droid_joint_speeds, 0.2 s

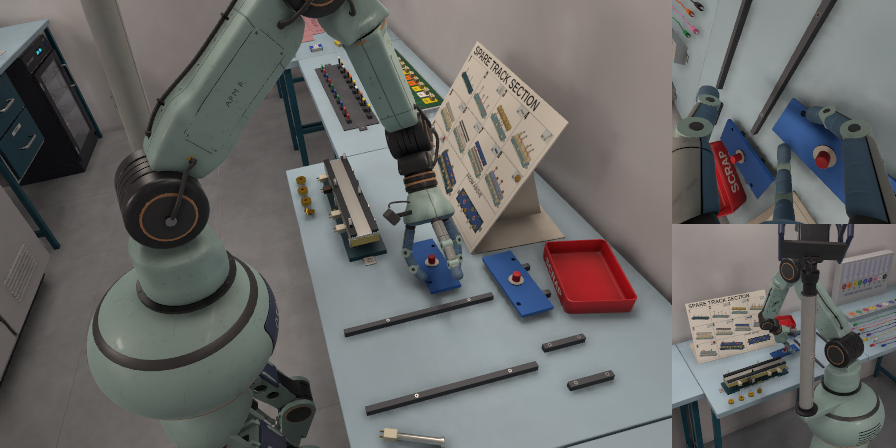R joints -16 38 116 -57 50 -26, 412 -40 42, 1 -64 -77, -1 77 -64, 89, tips 0 -85 146, 32 19 149, -30 17 150. Torso joints 308. Base. Camera 179 -620 677, 7 77 -63, 97 -20 -13

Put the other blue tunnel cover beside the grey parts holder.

[0.02, -0.01, 0.00, -0.01, 0.00, -0.01, 0.48, 0.000, 0.000, 0.000, 0.000, 0.000, 0.000, 0.000, 0.000, 0.000, 0.000, 0.000, 0.000, 0.00]
